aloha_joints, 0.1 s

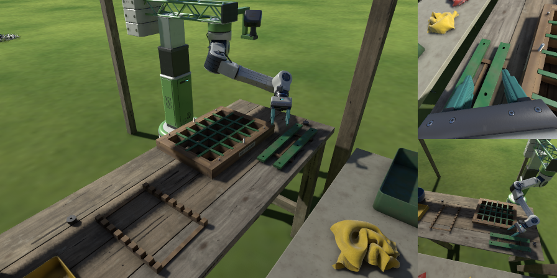R joints 61 95 -111 104 42 -86 -65, 919 -295 120, 37 -66 -65, -87 -49 0, 56. Torso joints 383. Base. Camera 1410 -1368 748, -56 64 -53, 76 64 -2
[1.057, 1.656, -1.936, 1.814, 0.730, -1.495, -1.142, 0.60, 0.383, 0.000, 0.000, 0.000]

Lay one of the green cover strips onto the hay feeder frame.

[0.894, 1.620, -1.923, 1.579, 0.814, -1.574, -1.099, 0.60, 0.387, 0.000, 0.000, 0.000]
